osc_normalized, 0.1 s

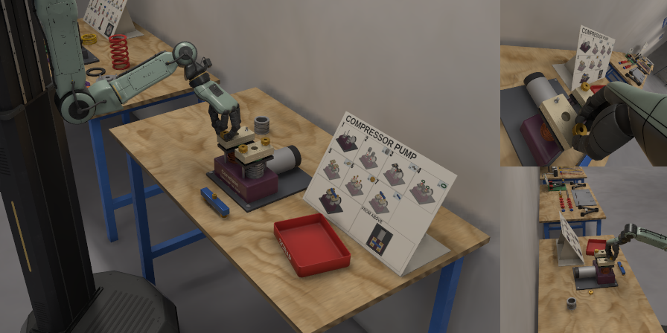R 435 212 189, -1 -1 -100, 97 -25 0, 18, tips 21 37 148, 31 75 150, 8 73 149, -14 49 72. Base. Camera 1029 -1315 1103, -27 80 -54, 95 31 -1

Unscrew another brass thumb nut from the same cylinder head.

[0.000, 0.000, 0.000, 0.000, -0.008, 0.175, 0.95, 0.000, 0.000, 0.000, 0.000, 0.000, 0.000, 0.000, 0.000, 0.000, 0.000, 0.004, -0.006, 0.000, 0.000, 0.000]
